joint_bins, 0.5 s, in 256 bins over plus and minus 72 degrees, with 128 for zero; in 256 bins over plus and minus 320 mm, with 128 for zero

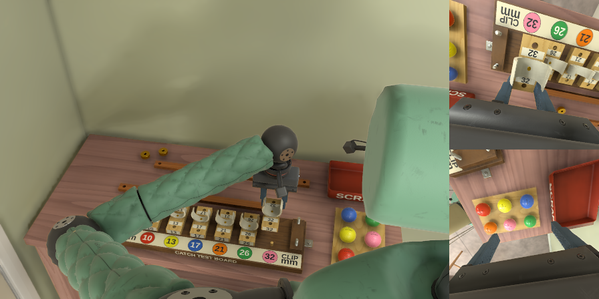R joints 70 53 -84 123 -106 88 -5, 621 -199 142, 0 0 -100, 97 -26 0, 107. L joints 53 33 -67 115 61 -102 57, 648 53 101, 1 0 -100, 25 97 0, 41. Torso joints 811. Base. Camera -148 223 1022, 74 -4 -67, -6 -100 -1

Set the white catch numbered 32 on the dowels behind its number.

128 128 128 128 128 128 128 249 126 127 122 125 123 134 128 74 128 128 128 128
